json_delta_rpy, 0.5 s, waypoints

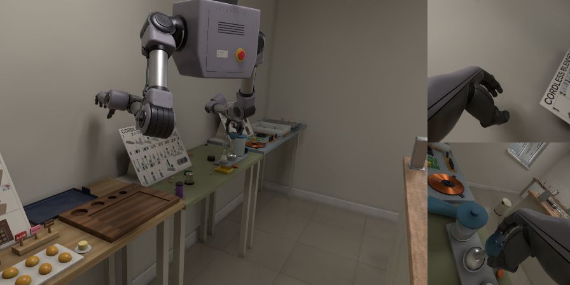R 410 -504 959, 0 0 -100, -53 -85 0, 48, tips 14 13 124, 23 74 125, 5 77 125, -12 43 56, -28 39 51. L 371 280 1145, 67 -2 -74, -72 22 -66, 40, tips 15 -19 124, 23 -74 125, 5 -75 125, -13 -75 122, -34 -75 109. Base. Camera -985 782 1393, 75 -61 -26, -62 -78 6

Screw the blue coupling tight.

{"right": {"position": {"x": -1.8, "y": 0.8, "z": 1.5}, "rotation": {"roll": 0.2, "pitch": 0.1, "yaw": -0.1}, "grip": 0.37, "thumb": {"thumb_x": -0.7, "thumb_y": -0.1, "thumb_z": 0.0}, "index": {"index_x": 0.0, "index_y": 1.1, "index_z": 0.1}, "middle": {"middle_x": 0.0, "middle_y": 0.1, "middle_z": 1.0}, "ring": {"ring_x": 0.1, "ring_y": 0.0, "ring_z": -0.1}, "little": {"little_x": -0.1, "little_y": -0.7, "little_z": -0.1}}, "left": {"position": {"x": -0.9, "y": 0.5, "z": -0.1}, "rotation": {"roll": 0.0, "pitch": 0.1, "yaw": 0.0}, "thumb": {"thumb_x": 0.1, "thumb_y": 0.1, "thumb_z": 0.0}, "index": {"index_x": -0.2, "index_y": 0.4, "index_z": 0.0}, "middle": {"middle_x": 0.0, "middle_y": 0.6, "middle_z": 0.0}, "ring": {"ring_x": -0.3, "ring_y": -0.4, "ring_z": 0.0}, "little": {"little_x": -0.1, "little_y": -0.2, "little_z": 0.0}}, "base": {"forward": 0.1, "left": 0.0, "turn_left": 0.0}}
